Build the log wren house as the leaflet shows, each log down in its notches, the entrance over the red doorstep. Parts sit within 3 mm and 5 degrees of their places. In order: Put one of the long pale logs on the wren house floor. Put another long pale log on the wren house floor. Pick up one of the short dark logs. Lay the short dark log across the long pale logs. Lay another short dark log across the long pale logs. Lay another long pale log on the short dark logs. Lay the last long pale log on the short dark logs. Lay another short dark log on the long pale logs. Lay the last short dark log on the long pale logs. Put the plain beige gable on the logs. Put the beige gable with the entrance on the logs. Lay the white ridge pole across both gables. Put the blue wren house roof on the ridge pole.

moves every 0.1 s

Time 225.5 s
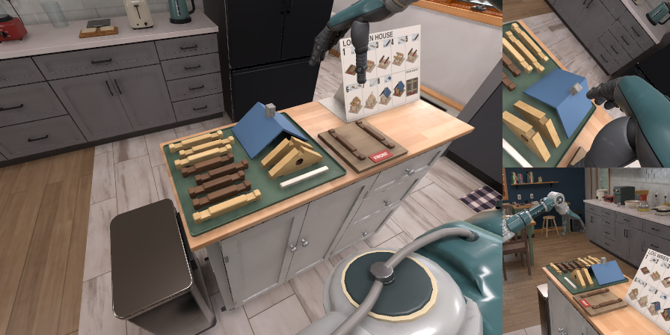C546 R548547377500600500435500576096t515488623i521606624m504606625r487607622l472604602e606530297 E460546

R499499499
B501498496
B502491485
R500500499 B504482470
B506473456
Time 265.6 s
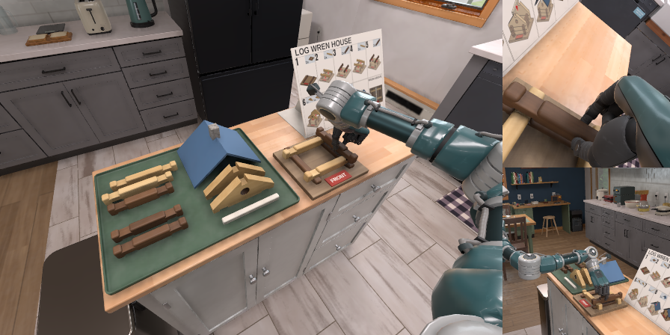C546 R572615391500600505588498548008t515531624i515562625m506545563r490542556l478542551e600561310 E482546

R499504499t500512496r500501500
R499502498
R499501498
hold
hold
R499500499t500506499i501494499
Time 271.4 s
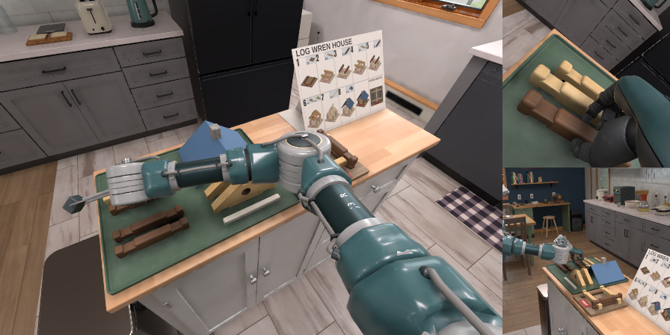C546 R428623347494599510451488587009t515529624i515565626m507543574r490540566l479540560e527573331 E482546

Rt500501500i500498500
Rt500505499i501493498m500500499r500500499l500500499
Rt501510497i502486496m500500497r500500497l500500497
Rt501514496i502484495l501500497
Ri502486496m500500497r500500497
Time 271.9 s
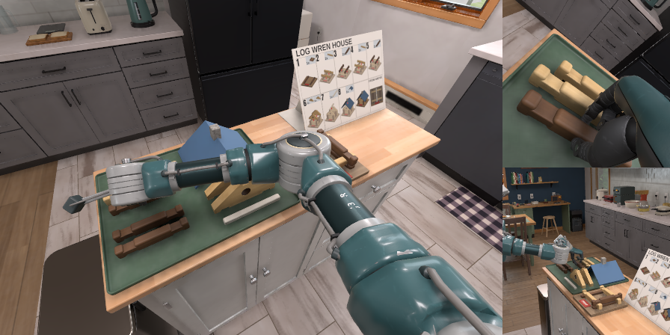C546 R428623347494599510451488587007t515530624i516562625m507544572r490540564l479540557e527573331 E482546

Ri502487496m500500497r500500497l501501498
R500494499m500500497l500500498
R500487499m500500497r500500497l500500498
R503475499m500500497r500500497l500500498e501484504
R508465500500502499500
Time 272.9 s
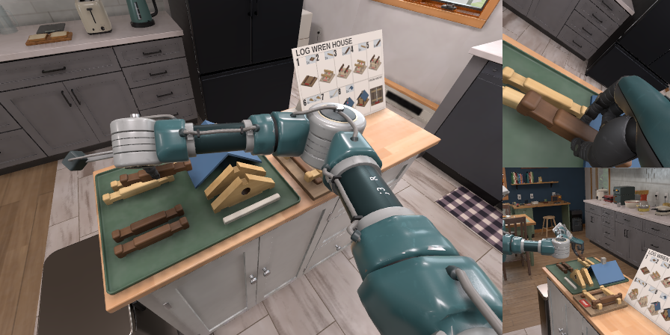C546 R446600352496599511468488594007t515530624i516562625m507544564r490541557l478541552e539560334 E482546

R545488512500518500500
R543492511500519499500
R542495511499519499500r500502499e521497498
R540496511499519500500e523495498
R539497510499519500500
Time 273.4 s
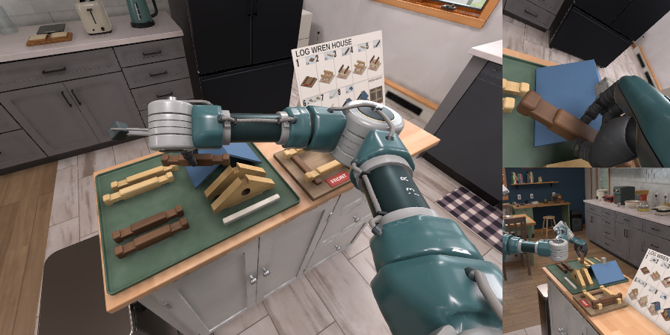C546 R469595359499599511502489599008t515530624i516562625m507545563r490543556l478542551e552558334 E482546

R539498509499519499500
R538498510500519499500
R537500510500518500500e519490496
R537499510499518500500e520479496
R538498510499519500500e521477495
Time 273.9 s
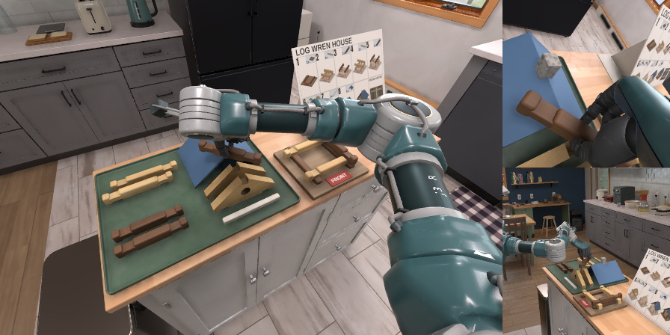C546 R490594365502600510535490593008t515530624i516562625m507545563r490543556l478542551e563554332 E482546

R538498509499519500500
R539498510500518500500
R540500510499518499500
R541499511499519499500
R543500511500519500500
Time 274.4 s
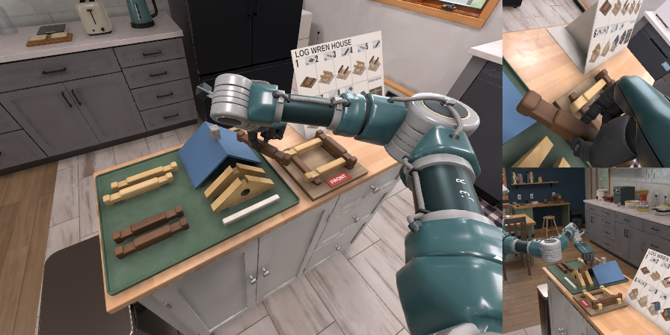C546 R512595371505600507565492575008t515530624i516562625m507545563r490543556l478542551e573553328 E482546

R545503512500518500500
R547507512500518500500
R545513512500516500500
R541520511500513500500
R530524508500509499500t502514495
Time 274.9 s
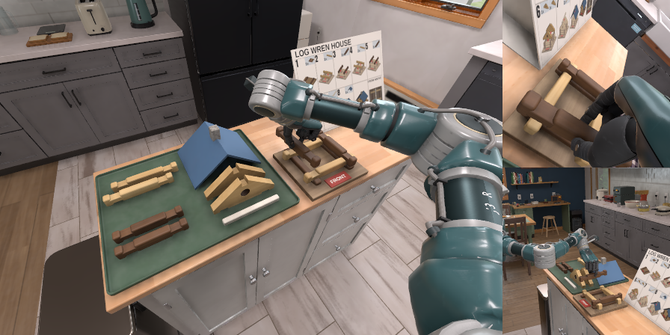C546 R534600378506600505584493554008t515530624i516562625m507545563r490543556l478542551e584557323 E482546

R517525504500505499500
R507520501500502500500
R502513499e501474502
R500506498
hold
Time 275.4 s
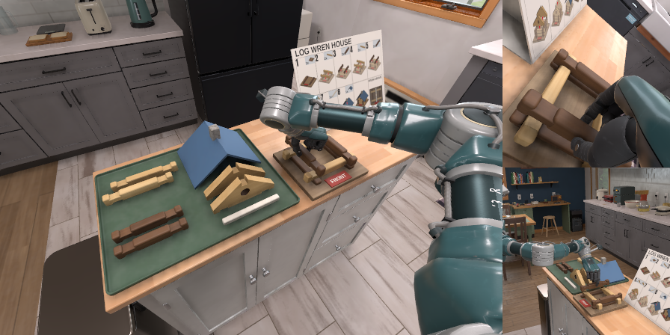C546 R541610380507600504587492548008t516531624i516562625m507545563r490543556l478542551e586552322 E482546

hold
hold
R499501499500500499500
R499504499500499498500
R499508499
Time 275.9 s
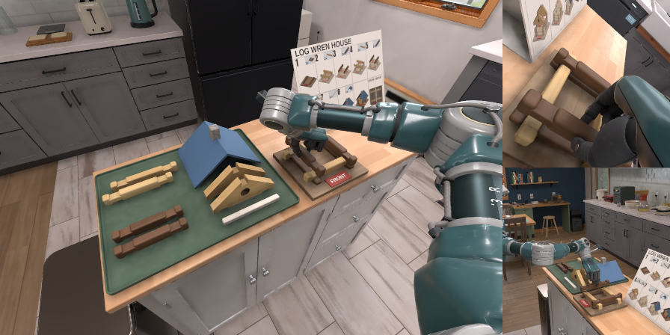C546 R542611380508600504587491548008t516531624i516562625m507545563r490543556l478542551e585552322 E482546

R499511499
R500510499500500499500
R499507499
R499505499
R499503498
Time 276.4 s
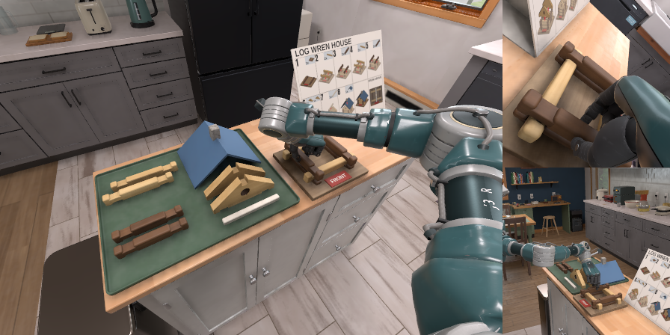C546 R542616380509600504587490549008t516531624i516562625m507545563r490543556l478542551e584555323 E482546

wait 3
R500500499t501507498i501494498
Rt501500500i500499500
Rt500499500i500501500
R499498499t500499500i500502500
R499494499t500498500i500502500
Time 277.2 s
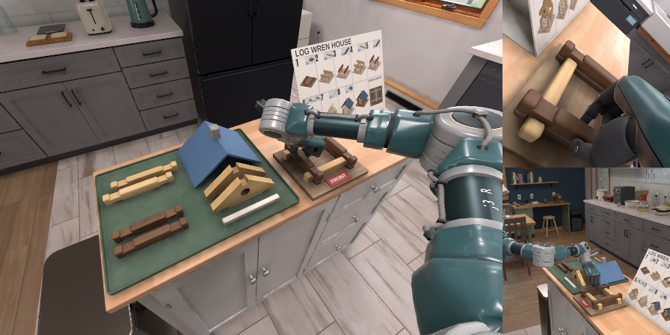C546 R542616380509600504587490549011t516529624i516564625m507545563r490543556l478542551e584555323 E482546

R499487498t500498500i500503500
R495475497500499500500t500493500i500506500m500499504r500498504l501498502
R489466496500497500500t500497500i500503500m500498507l500499503
R476465494500494500500t499498500i499503500m499499509r500498507l501498506e491485505
R463470491500491500500r500500504l500500504e483480509
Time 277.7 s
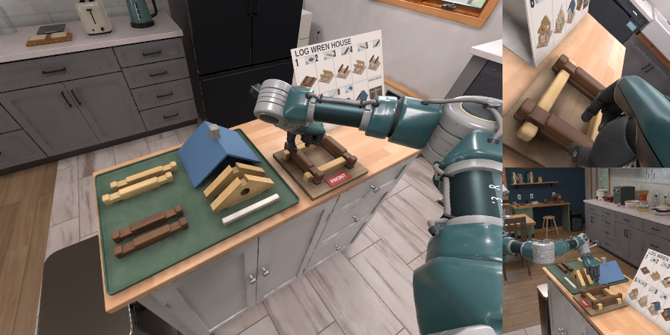C546 R537604379508600504585491553017t516524624i515569625m507543569r490541560l478540554e583550323 E482546

R453477489499487500500m500500502r500500504e477478511
R450485488499485500500m500500502r500500502l500500502e475476510
R449492488499484500500m500500502r500500502e473482510
R450496488499483501500r500500502e475491509
R451500488498482501500l500500501e477496508
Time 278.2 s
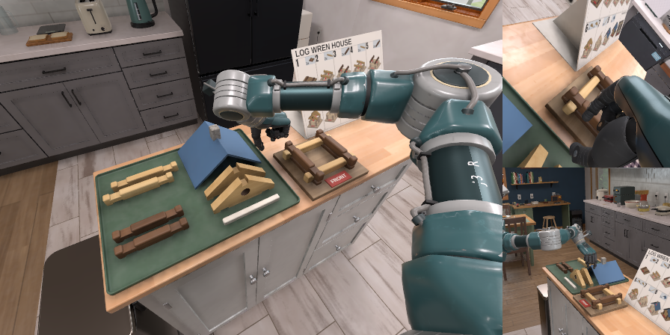C546 R511596373507600505567492574017t515524624i515570625m506543573r490541564l478540558e570540329 E482546

R453501488499481500500m500501501r500499501
R454501489499481500500r500499501l500499501
R455502489499482501500
R456503489499482501500l501499501e478501505
R456503489499482501500e479499504
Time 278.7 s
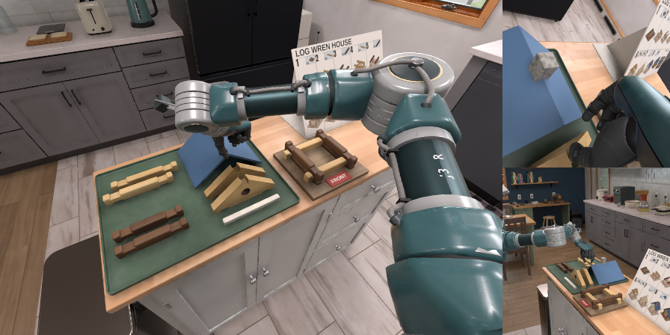C546 R486598368505600504538494592018t515524624i515570625m506544574r490540566l478539559e556540332 E482546

R456502490499482501500e477501504
R457502490499482501500
R457503490499481501500
R456503489499481501500
R455503489499482501500
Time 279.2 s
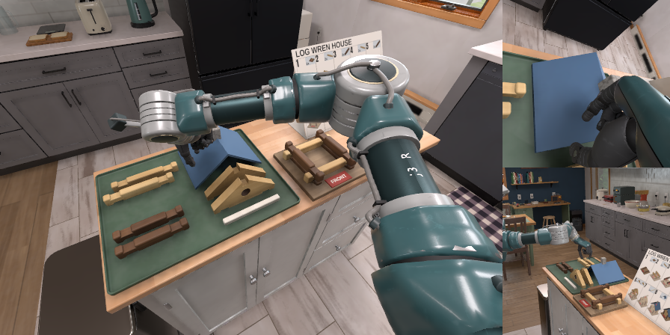C546 R463600363502600503504497600018t515524624i515570625m506544574r490540566l479539560e543541334 E482546

R454503489499482501500
R453503489499482501500
R451503488499482501500
R449504488499482501500e466505496
R449507488499483501500e466507495
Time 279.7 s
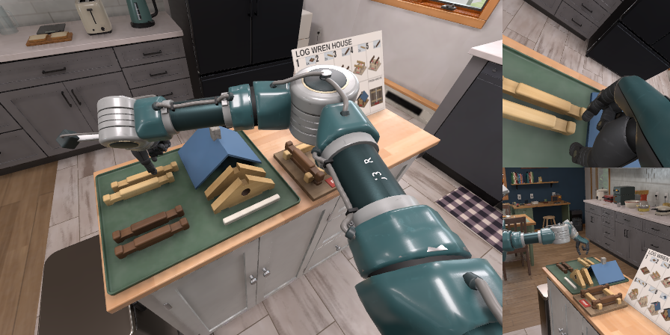C546 R437601357501600501471500596018t515524624i515570625m506544574r490540566l479539560e527544333 E482546

R451511489500485501500e464509493
R455516489500488501500
R465520491500491501500
R476521494500494501500
R489518497
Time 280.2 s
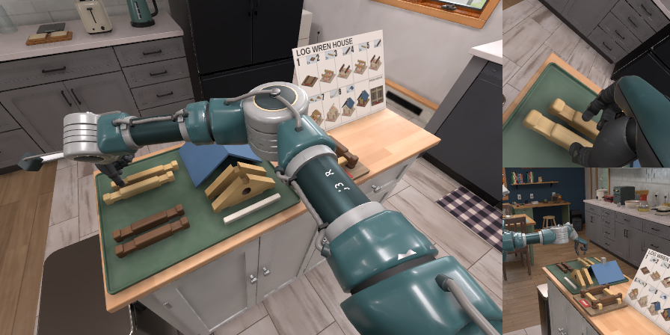C546 R417610353501600500452501588018t515524624i515570625m506544574r490540566l479539560e512550329 E482546

R496512498
R500506499
hold
R500500499
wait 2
R500503499
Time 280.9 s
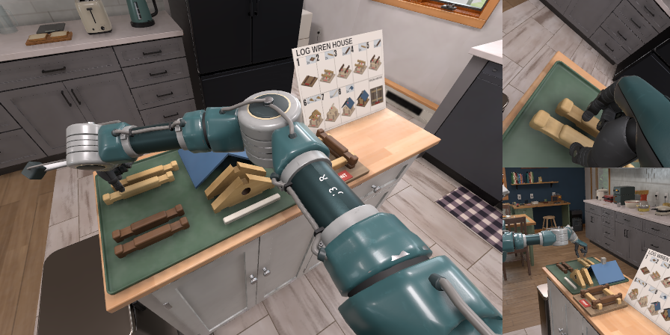C546 R415613352500600500451500587018t515524624i515570625m506544574r490540566l479539560e511553329 E482546

R500507498
R500512498
R500514498
R500512499
R500509499t500501501i500497500
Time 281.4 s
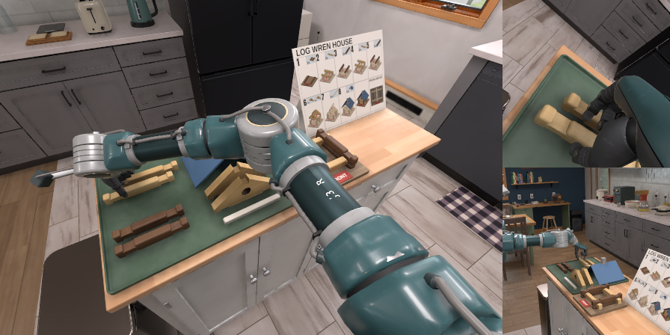C546 R415619352500600500451500587018t515524624i515570625m506544574r490540566l479539560e510556328 E482546

R500506499t500502500
R500504499t501507499i501492498m500500498r500500498l500501498
R500503499t500504500i500496500m499500500r499500500l500501500
Rt500503500i500496500m500500501r500500501
Rt500502501i500503501m500500501r500500501l500500501
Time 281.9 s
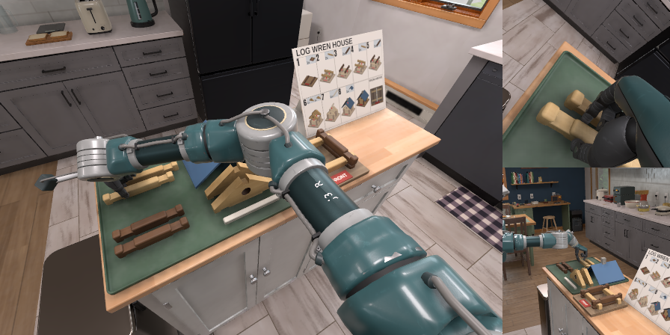C546 R415622352500600500451500587010t515529624i515565625m506543574r490540566l479540559e510558328 E482546

Rt500503500
R500500499t500504500i500503500
Rt500505500
hold
Rt500502499i500496499
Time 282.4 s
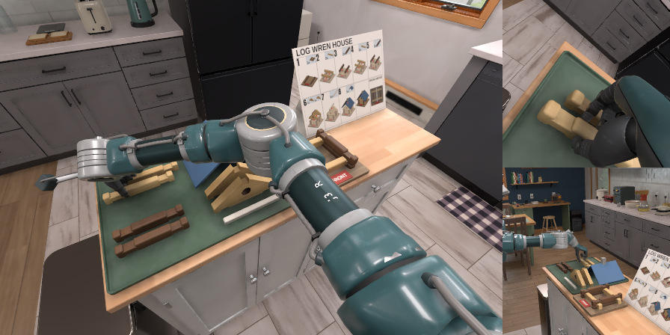C546 R415622352500600500451500587008t515533625i515568625m506544574r490540566l479540560e510558328 E482546

Rt501506498i501490498m500500498r500500498l500500498
Rt501511495i502485496m500500497r500500497
R500498499t501513496m500500497l501500497
R500493499t501514496m500500497r500500497e499493500
R500486499m500500497r500500497l501501498
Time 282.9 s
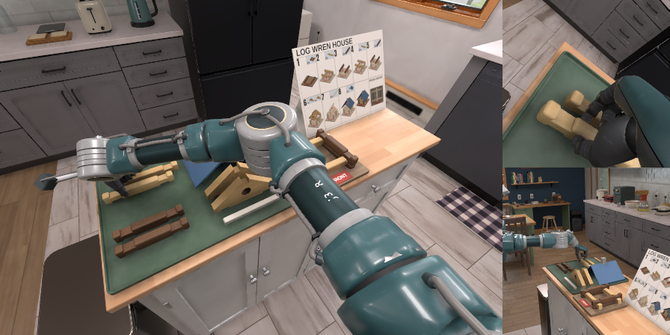C546 R415621353500600500452500587006t516533624i516565625m506544571r490540563l479540557e510557328 E482546

R501475499m500500497l501500498
R504465500m500500497r500500497l500500498
R514458503
R525457507m500500497r500501497l500500498e525475507
R536463510
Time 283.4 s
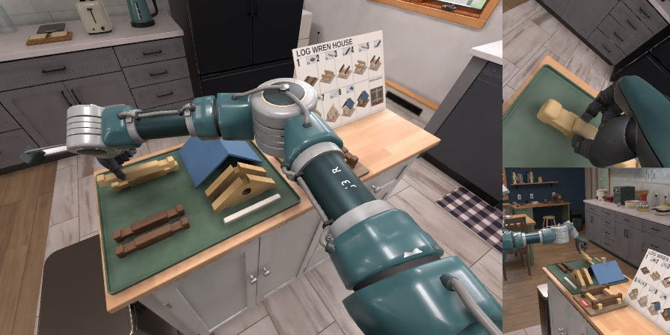C546 R421603354500600500452500587006t516534624i516565625m506544567r490540559l479540554e517546331 E482546

R543471512m500500497r500501498l500501498
R548478514
R549483515m500501498r500501498l500501498e547493505
R550488515501500500500e547494502
R550491515e547497499
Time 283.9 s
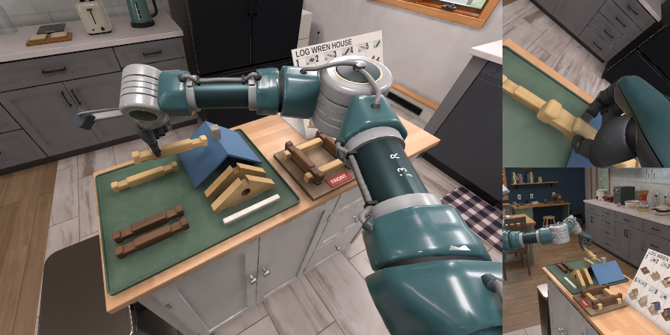C546 R446592363499600501452499588006t516534624i516565625m506545563r490542556l478541551e542541334 E482546

R550494515r499502499l500501499e547500496
R550494515e547501493
R551496515e546500490
R551496515501499500500
R550496515
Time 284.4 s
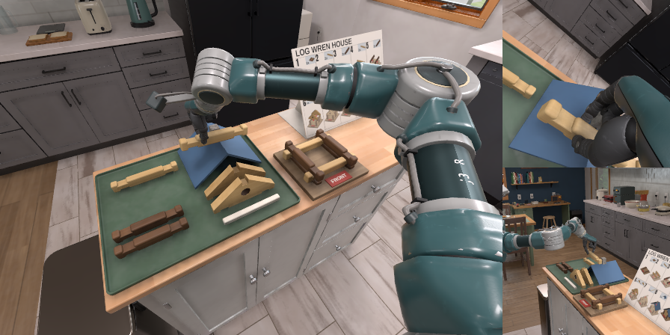C546 R471589371499600501451499587006t516534624i516565625m506545563r490543556l478542550e567541330 E482546

R550497515
R550497516
R550497515e536504481
R550496515e533501480
R551497515501500500500e530503480
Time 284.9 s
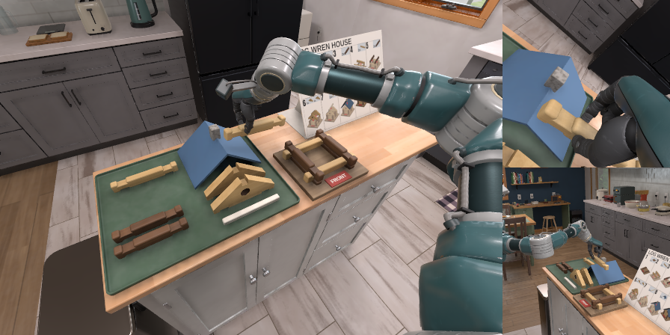C546 R501588381499600502451498587006t516534624i516565625m506545563r490543556l478542550e587543320 E482546

R551499516e529506479
R551501516e524507481
R549505515e522506481
R548510515501500500500
R545518513
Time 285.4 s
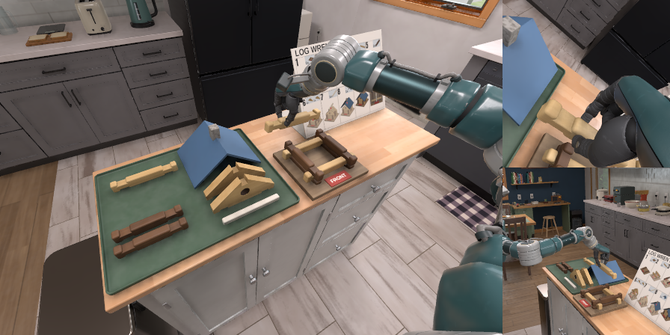C546 R528590390498600503451497587006t516534624i516565625m506545563r490543556l478542550e600547310 E482546

R539526511
R526529508
R514528504
R506521501
R502512499
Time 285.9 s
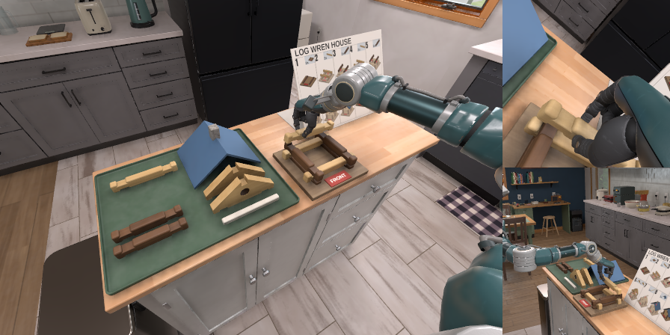C546 R541603394499600503451497587006t516534624i516565625m506545563r490543556l478542550e604551306 E482546

R500505498
hold
hold
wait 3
R498498499
hold
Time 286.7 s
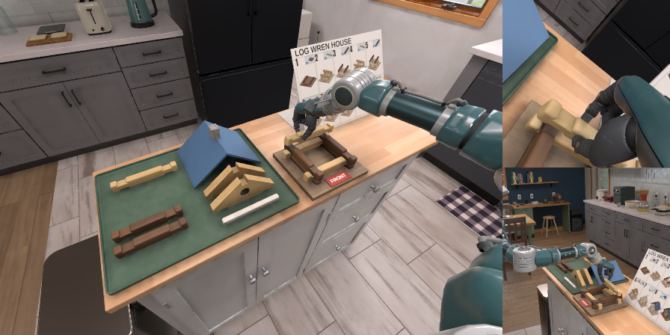C546 R541606394499600503451497587006t516534624i516565625m506545563r490543556l478542550e604552306 E482546

hold
hold
R499501498501500499500
R499504498502501497500
R499507498504501496500
R498508498505501495500
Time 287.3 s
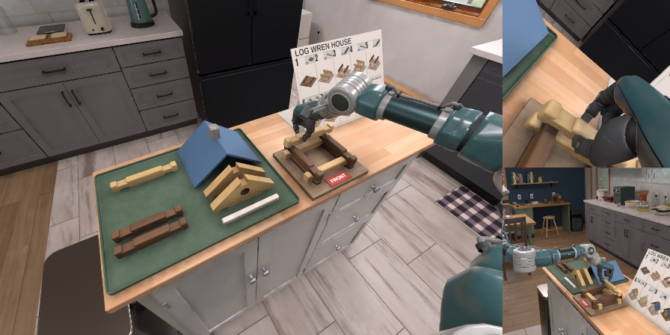C546 R541608395503600507451495587006t516534624i516565625m506545563r490543556l478542550e604552306 E482546

R499508498503501496500
R499508498
R499508498
R500506498
R500503498
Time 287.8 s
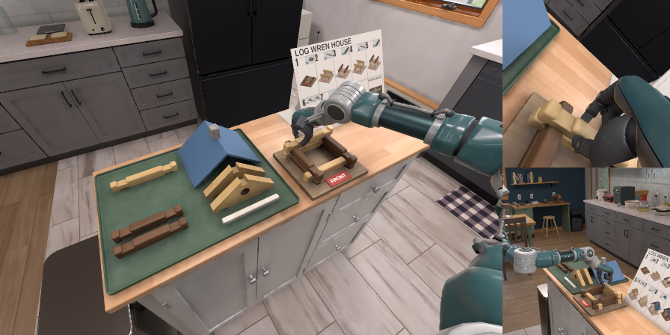C546 R541612394506599509452495587006t516534624i516565625m506545563r490543556l478542550e604553307 E482546

R499501499
R499500499
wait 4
R500500498t502513496i501488497
hold
hold
hold
R499501499t501506498i501494498
Rt500499500i501500500
Ri500501500
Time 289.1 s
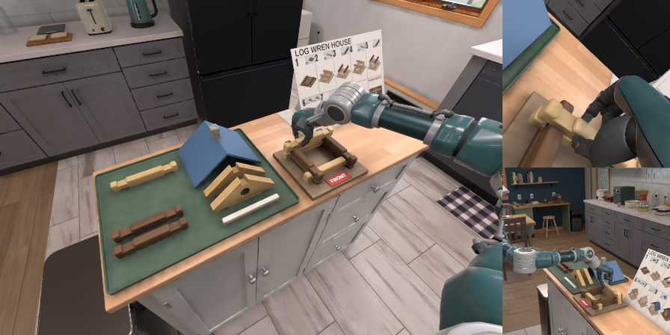C546 R541612395506599509452495587007t516533624i515566625m506545563r490543556l478542550e604554307 E482546

R499499498t500498500i500502500
R499494498t500498500i500502500
R498487498t500497500i500503500e501494500
R490479493t500491500i500506500m500499504r500498504l500498503
R479475487500500500500i500504500m500498507r500499504l500499503
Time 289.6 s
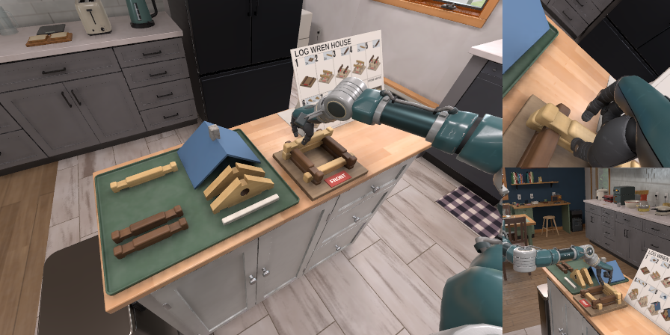C546 R540608393506599508452495588014t515529624i515571625m506544564r490543556l478542551e604552307 E482546

R466479481t500493500i500501500m500499509r500498507l501498506
R456485477499500500500r500500504l501499503
R451490476499500501500m500501504r500500504
R450493477499500501500m500500502r500500502l500500502e482495517
R450496478m500500502r500500502e477493520
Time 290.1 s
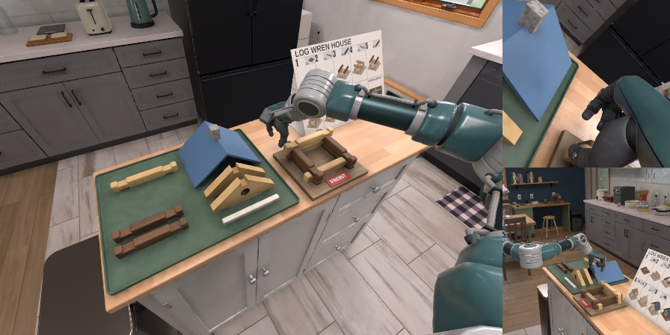C546 R518601382504600507452496588020t515522624i516572625m506544573r490541563l478540556e597550313 E482546

R449496479499500500500r500500502
R448496480498500501500l500500502
R447496482498500501500r500499501
R447497484498500501500r500499501l501500501
R447496486l501500501e459495521
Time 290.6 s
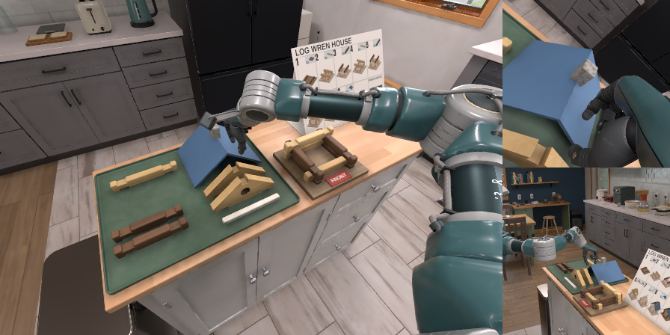C546 R490598373503600504452498588020t515522624i516572625m506543574r490541565l478540559e580547325 E482546

R446496488499500501500e457494519
R446496490499500501500e454497517
R446497491499500501500e453499514
R446496493499500501500e452499511
R446498495499500501500e451500508
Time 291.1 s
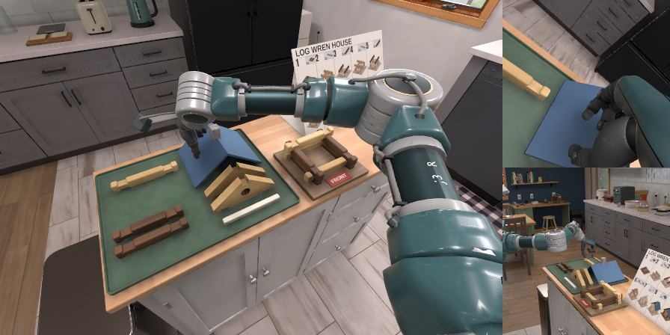C546 R461597368502600502452499588020t515522624i516572625m506543574r490540566l479540560e555546333 E482546

R445500496e449502505
R445504498499500501500e447505502
R446508499e450506498
R451516501500500501500
R457523501500500501500
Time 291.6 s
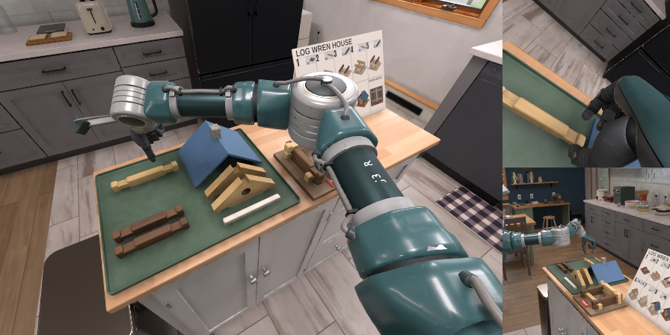C546 R433601368501600500452501588020t515522624i516572625m506543574r490540566l479540560e527548333 E482546

R469527501
R482528501
R493522501
R498514500
R500506499
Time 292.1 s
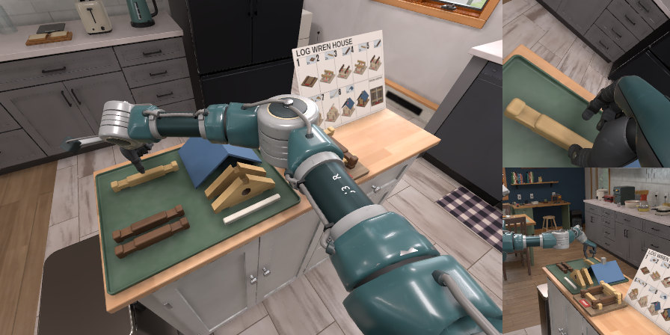C546 R424613368500600500452500588020t515522624i516572625m506543574r490540566l479540560e517556331 E482546

R500502498
hold
hold
R500504499
R500508499
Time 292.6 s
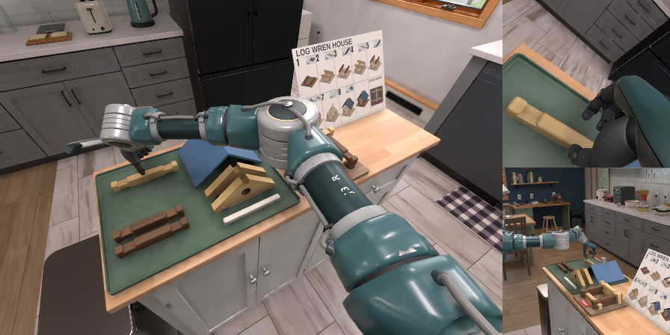C546 R424614368500600500452500588020t515522624i516572625m506543574r490540566l479540560e518556331 E482546

R500514499e497505499
R500517498500499500500
R500515498
R500510499t500502500i500498500
R499506499t500503500
